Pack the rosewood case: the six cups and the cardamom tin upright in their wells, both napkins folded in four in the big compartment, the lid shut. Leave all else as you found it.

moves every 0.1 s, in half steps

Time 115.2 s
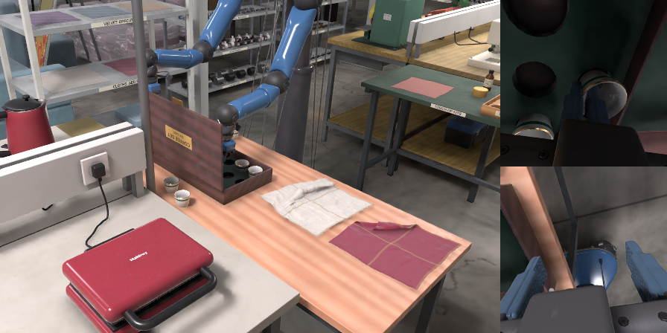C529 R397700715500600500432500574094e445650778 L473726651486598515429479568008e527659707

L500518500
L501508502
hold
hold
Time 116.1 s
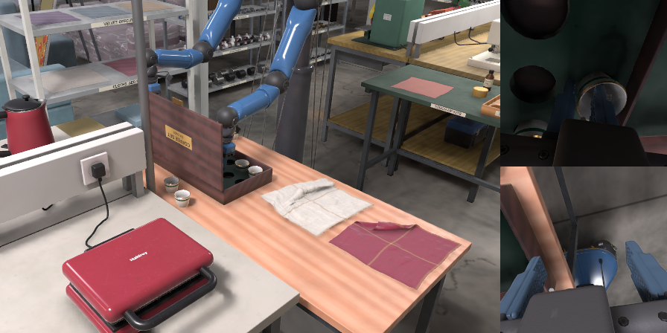C529 R397700715500600500432500574094e445650778 L473729651485598514429480568022e527659707

L505470496
L510442498
L513436523502504499500
L515442552502506499503
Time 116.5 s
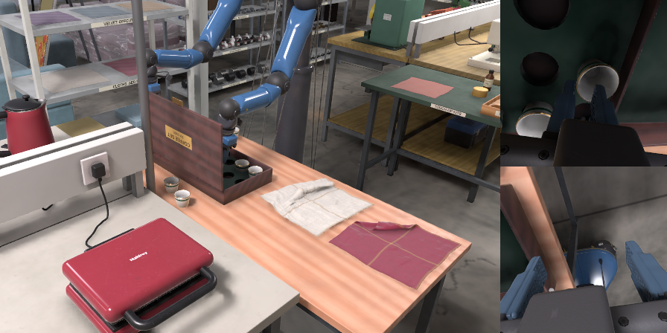C529 R397700715500600500432500574094e445650778 L475721651485598514430480568022e529661710

L516452578500508500500
L519464594500508500504
L518480603502510499500
L518490603502510499504
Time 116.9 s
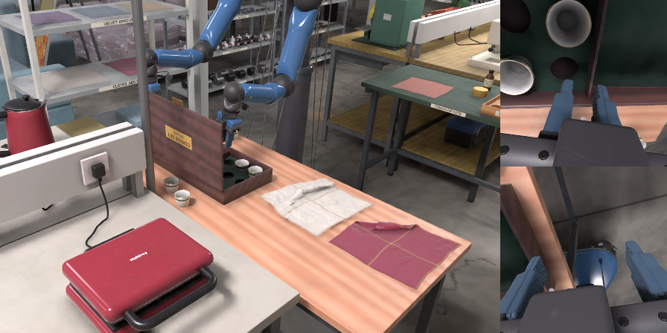C529 R397700716500600500432500574094e445650778 L479711671486598515434480573026e536668723

L518496603503510501500
L518500603503510501500
L519502605502510499500
L519502605500510500500
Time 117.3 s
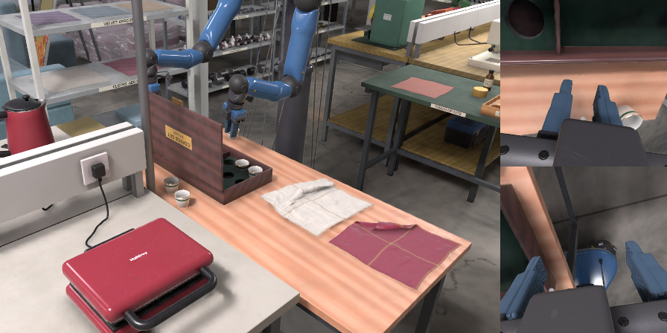C529 R397700715500600500432500574094e445650778 L483710694487598516440479577028e546672738

L518504603500510500500
L517508601502510499503
L516512599503510501500
L517514595503510501500
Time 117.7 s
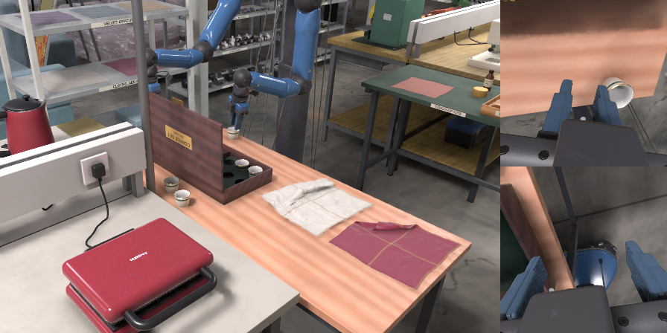C529 R397700716500600500432500574094e445650778 L487712716489598517446480582028e558673749

L514514578500508500500
L509512559500506500500
L504508531
hold
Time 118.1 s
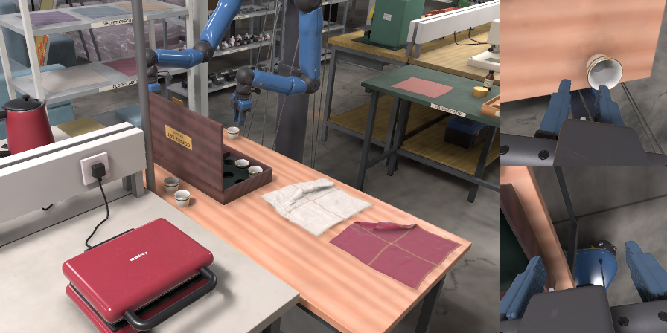C529 R397700716500600500432500574094e445650778 L489714729489598517450480584031e566673753

L500500500
hold
hold
hold
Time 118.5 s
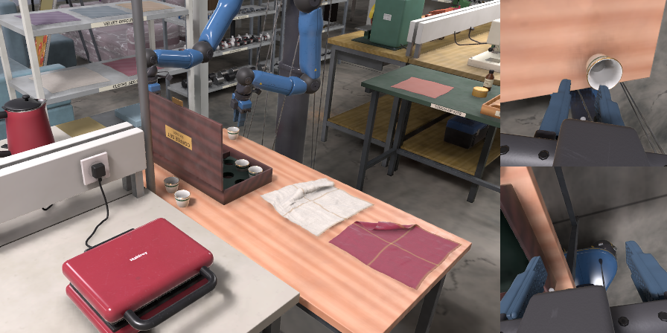C529 R397700715500600500432500574094e445650778 L489715729489598518450479584031e566673753

L490520508
L481542516
L482550518
L486548514
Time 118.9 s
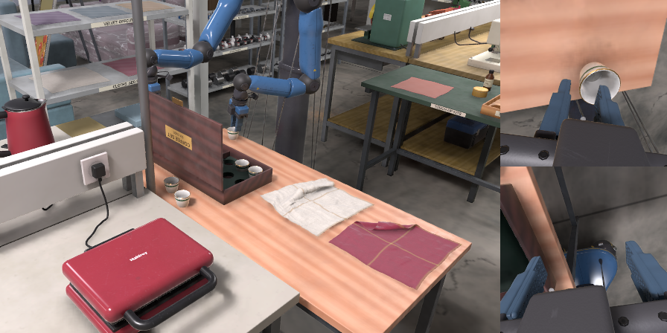C529 R397700716500600500432500574094e445650778 L486723732489598518450479584031e566673752

L492542512
L497534508501500502469
L500522504
L501510502
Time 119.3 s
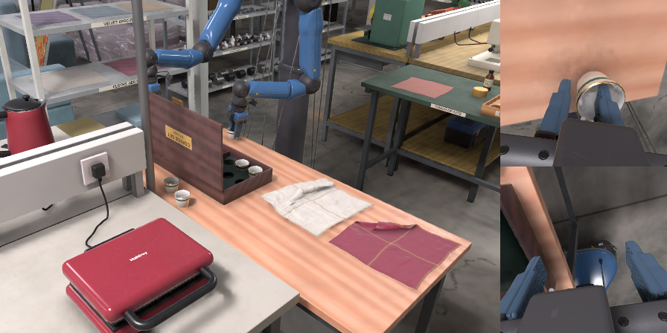C529 R397700716500600500432500574094e445650778 L485730734489598518450479584031e566673752

hold
hold
hold
hold
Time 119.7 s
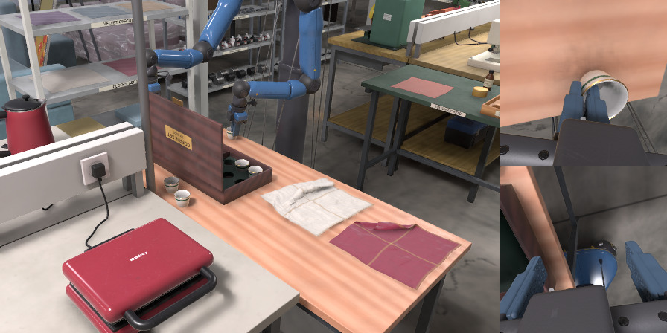C529 R397700716500600500432500574094e445650778 L485730734489598518450479584008e566673752

hold
hold
R516500524498502501493 L500470500
R535502548497504503483 L499440498
R549504568497506503500 L499426492
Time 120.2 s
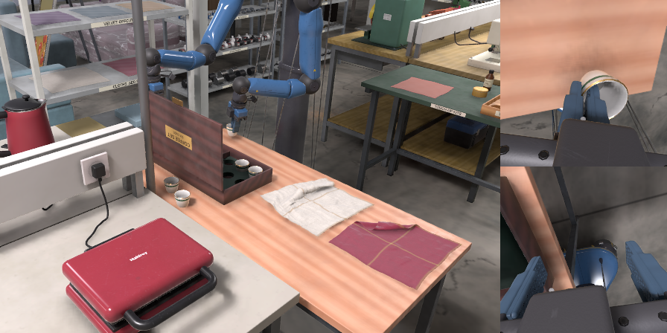C529 R400700720499600499433500575089e449655784 L485724733489598518450479584007e566673751

R556504579497506503479 L499426481497504503500
R560504584498506505500 L496438454493510514500
R560504584498506505490 L492456428489516522500
R559506582499506503500 L492470411487518520500
